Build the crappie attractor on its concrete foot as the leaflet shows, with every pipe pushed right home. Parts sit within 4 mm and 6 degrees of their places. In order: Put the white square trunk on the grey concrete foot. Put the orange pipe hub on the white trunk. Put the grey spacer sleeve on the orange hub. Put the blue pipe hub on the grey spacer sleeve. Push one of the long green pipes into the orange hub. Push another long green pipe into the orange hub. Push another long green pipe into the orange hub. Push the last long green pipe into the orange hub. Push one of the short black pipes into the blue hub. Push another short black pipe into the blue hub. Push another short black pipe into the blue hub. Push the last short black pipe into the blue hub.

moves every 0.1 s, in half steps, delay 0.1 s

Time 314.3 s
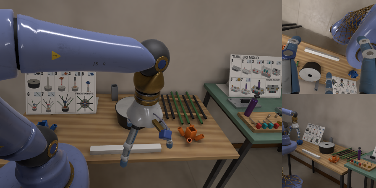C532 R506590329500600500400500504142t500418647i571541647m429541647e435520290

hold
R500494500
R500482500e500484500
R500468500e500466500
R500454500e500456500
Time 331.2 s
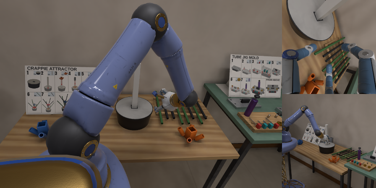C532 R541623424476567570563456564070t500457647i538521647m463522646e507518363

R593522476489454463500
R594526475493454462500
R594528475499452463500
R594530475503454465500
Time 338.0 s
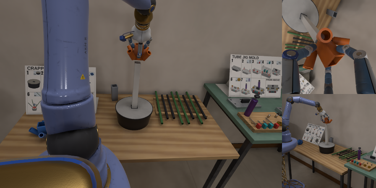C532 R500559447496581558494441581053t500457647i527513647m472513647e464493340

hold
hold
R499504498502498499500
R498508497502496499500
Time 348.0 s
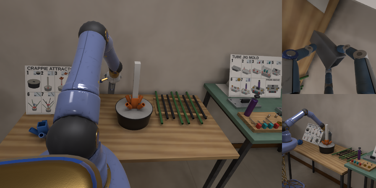C532 R458627487483572568508433574054t500457647i528514647m473514647e461525382

R495400425490536543500
R506404429489528541500
R517406434488522540500
R522406434487518538500
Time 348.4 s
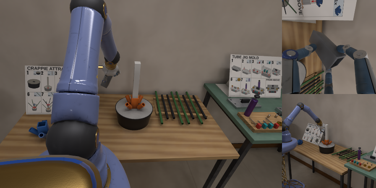C532 R457609474480571568541443571054t500457647i528514647m473514647e465511370

R531406435485518532500
R535404437482518529500
R538404442480520523500
R542404447478522514500
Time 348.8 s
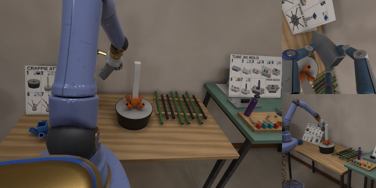C532 R463589461472571565562462569054t500457647i528514647m473514647e467499354

R543408454478522504500
R543412461479524499500
R545418470477528493500
R546422477476532486500
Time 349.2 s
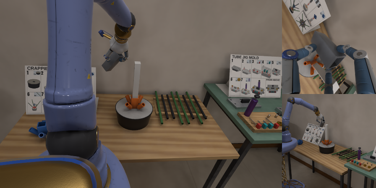C532 R471570451478578558574475562054t500457647i528514647m473514647e465493341

R545426486476536476500
R545432493475540468500
R544440501477544464500
R541450506482544461500
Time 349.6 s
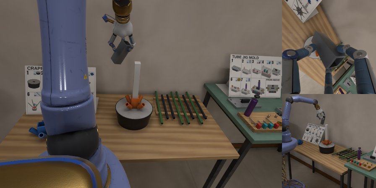C532 R483554446507589544585471544054t500457647i528514647m473514647e460493340

R536458510482544458500
R531466511484544460500
R529476515485544458500
R528484516488542461500
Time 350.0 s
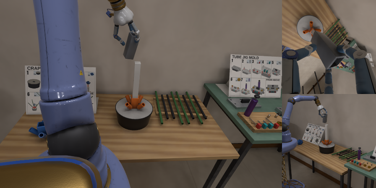C532 R490547447539588528585454525054t500457647i528514647m473514647e453498350

R521494514491536466500
R516506510493526472500
R509518505495514484500
R504526502498506494500
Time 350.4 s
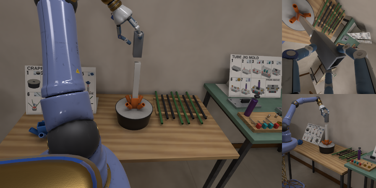C532 R496546450563577509577437508054t500457647i528514647m473514647e446509364

R503520500
hold
hold
hold
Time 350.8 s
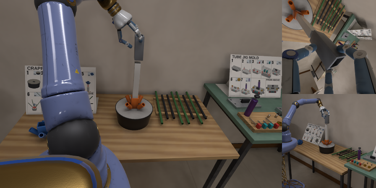C532 R496549450565576506575435507054t500457647i528514647m473514647e445511366

R499504496500498503500
R499510493499498506500
R501512494
R500514497
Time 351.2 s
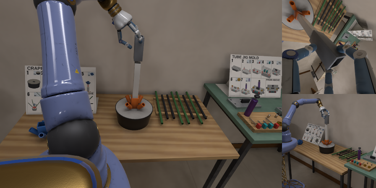C532 R496551449563577507577436508054t500457647i528514647m473514647e445509365

R500516500
R500518500
R500524500
R500532500
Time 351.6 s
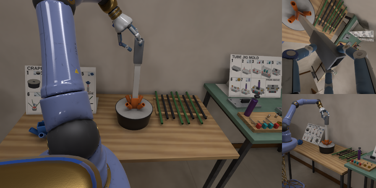C532 R496554449563577507577437508054t500457647i528514647m473514647e445510364

R500546500
R500560500e482510504
R499576498
R499584498
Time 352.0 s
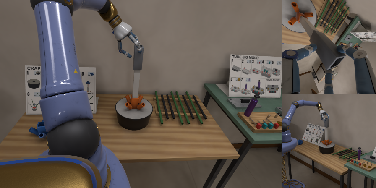C532 R496566449563577507577437508054t500457647i528514647m473514647e441512365

R500592500
R500592500
R499588498
R499582498
